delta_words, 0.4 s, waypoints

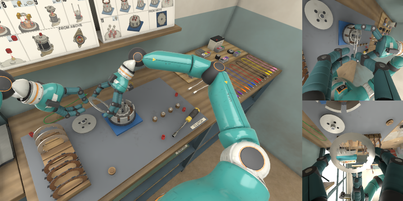R -151 498 428, -56 69 -46, 62 -1 -78, 103, tips 0 -61 145, 12 59 146, -12 59 146. L -201 444 378, 52 73 44, 52 -68 51, 13, tips 0 16 145, 12 -15 147, -12 -15 146. Base. Camera 692, 7 73 68, 100 -9 0

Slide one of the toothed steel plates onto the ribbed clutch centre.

R right 34 down 17 away 35 tipaway 16 ccw 5 tipright 17 close 14t500502501i500497500m500498501 L left 6 down 18 near 67 tipnear 15 ccw 25 tipleft 2 open 1t500499500i500500500m500500500
